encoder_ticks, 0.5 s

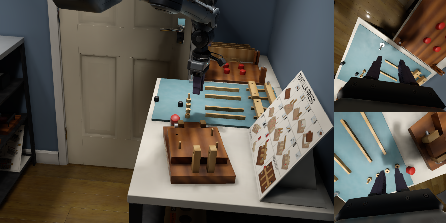R joints 87 12 -111 90 -68 -3 -6, 452 -36 127, 0 0 -100, -11 -99 0, 27. L joints 99 63 -114 118 -74 -3 88, 399 329 201, 0 0 -100, 82 57 0, 46. Torso joints 687. Base. Camera 684 -1498 759, -21 87 -45, 96 26 5
3038,2185,784,3073,1271,2014,1982,27,3178,2763,753,3387,1202,2010,3053,46,687,0,0,2048

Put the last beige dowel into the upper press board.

3005,2017,814,3007,1236,2004,2071,27,3179,2764,754,3388,1201,2011,3054,46,685,0,0,2048
